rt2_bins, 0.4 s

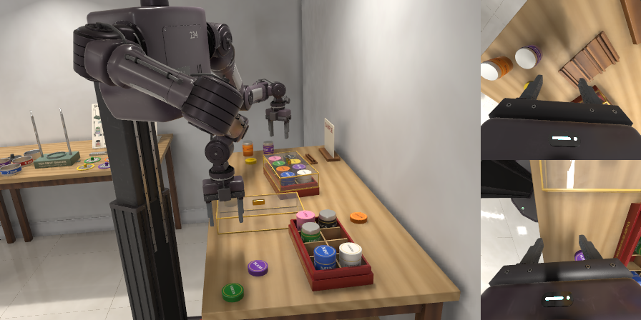R 212 -5 99, 0 -1 -100, 81 58 0, 72. L 54 752 124, 0 -1 -100, 98 -20 0, 72. Base. Camera 737 -815 613, -47 82 -33, 88 47 -7

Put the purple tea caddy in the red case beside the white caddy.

0 128 128 128 128 128 128 89 78 163 112 128 127 126 88 128 128 128
